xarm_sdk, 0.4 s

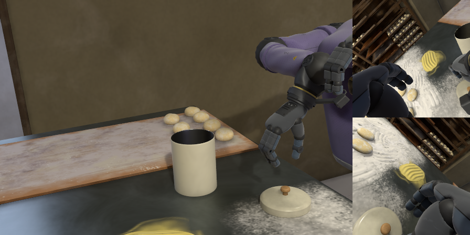R 577 121 114, -1 -1 -100, 100 0 -1, 41, tips 17 12 106, 26 69 106, 7 69 106. L 514 247 294, 0 0 -100, -100 0 0, 83, tips 17 11 104, 26 -92 107, 7 -92 107. Camera 1060 806 482, -32 -90 -31, -93 35 -7
right.set_servo_cartesian([577.2, 121.4, 114.1, -179.6, 0.4, 90.0])
right.set_gripper_position(427)
right.move_thumb(16.6, 11.5, 105.6)
right.move_index(26.3, 68.6, 106.3)
right.move_middle(7.2, 68.6, 106.3)
left.set_servo_cartesian([513.7, 247.4, 293.6, 179.9, 0.0, -90.0])
left.set_gripper_position(850)
left.move_thumb(16.8, 10.8, 104.2)
left.move_index(26.3, -91.8, 106.6)
left.move_middle(7.2, -91.8, 106.6)

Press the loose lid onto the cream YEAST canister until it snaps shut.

right.set_servo_cartesian([578.5, 129.1, 94.8, -179.9, 0.0, 90.0])
right.set_gripper_position(422)
right.move_thumb(17.2, 11.6, 104.9)
right.move_index(26.3, 69.0, 107.2)
right.move_middle(7.2, 69.0, 107.2)
left.set_servo_cartesian([513.7, 247.0, 294.0, 179.9, 0.0, -90.0])
